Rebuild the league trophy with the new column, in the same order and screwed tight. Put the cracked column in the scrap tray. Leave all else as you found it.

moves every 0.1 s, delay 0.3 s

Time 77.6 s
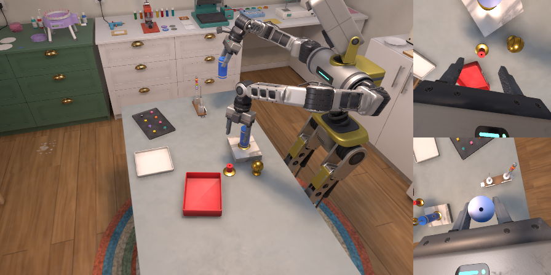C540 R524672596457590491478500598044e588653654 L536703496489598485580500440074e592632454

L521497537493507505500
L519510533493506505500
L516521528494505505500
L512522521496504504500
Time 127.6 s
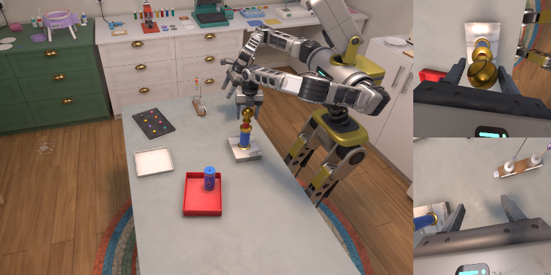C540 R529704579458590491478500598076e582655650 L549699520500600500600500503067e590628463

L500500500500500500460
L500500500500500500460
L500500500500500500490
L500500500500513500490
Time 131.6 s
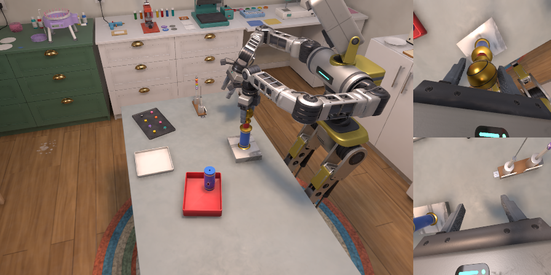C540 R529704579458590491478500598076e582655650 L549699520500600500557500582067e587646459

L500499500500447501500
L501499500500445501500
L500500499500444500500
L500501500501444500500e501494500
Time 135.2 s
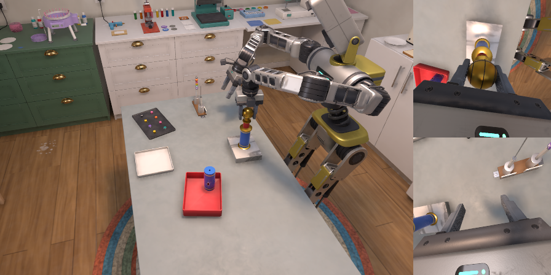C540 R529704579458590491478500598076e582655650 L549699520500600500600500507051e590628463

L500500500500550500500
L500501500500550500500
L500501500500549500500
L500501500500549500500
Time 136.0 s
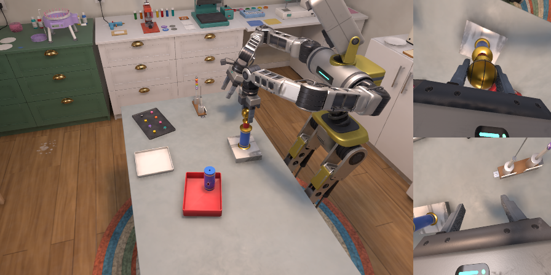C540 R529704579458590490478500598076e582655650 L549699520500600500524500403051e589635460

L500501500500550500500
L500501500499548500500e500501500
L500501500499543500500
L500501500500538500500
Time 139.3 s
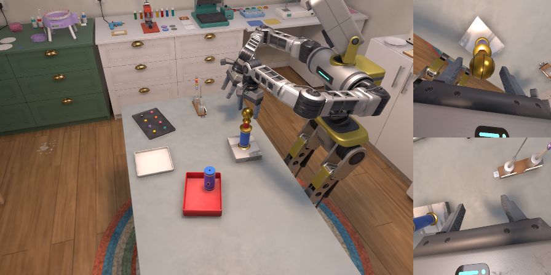C540 R529704579458590491478500598076e582655650 L549691520500600500435500576080e588640459

L500467501
L500477500
L500486500
L500494500
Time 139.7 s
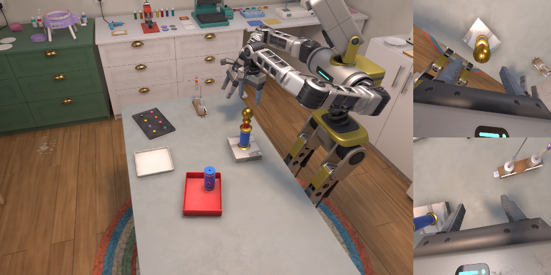C540 R529704579458590491478500598076e582655650 L549672520500600500435500576080e590631462

hold
hold
hold
hold
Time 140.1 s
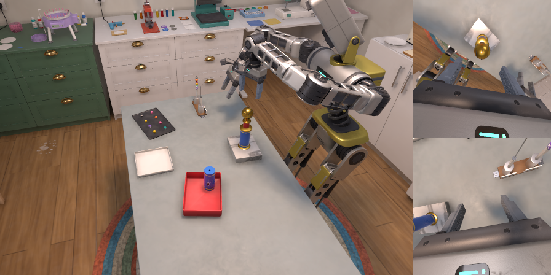C540 R529704579458590491478500598076e582655650 L549668520500600500435500576080e590629463

hold
hold
hold
hold
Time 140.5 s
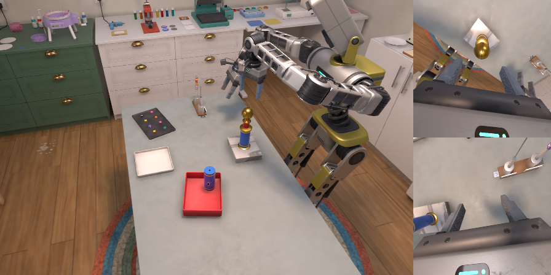C540 R529704579458590491478500598076e582655650 L549668520500600500435500576080e590629463

hold
hold
hold
hold
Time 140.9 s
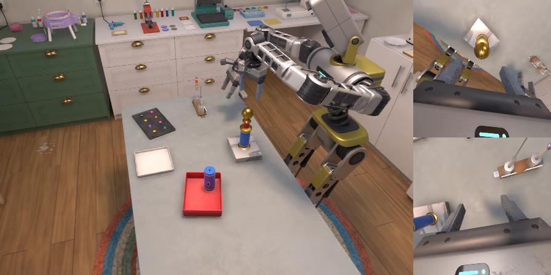C540 R529704579458590491478500598076e582655650 L549668520500600500435500576080e590629463

done
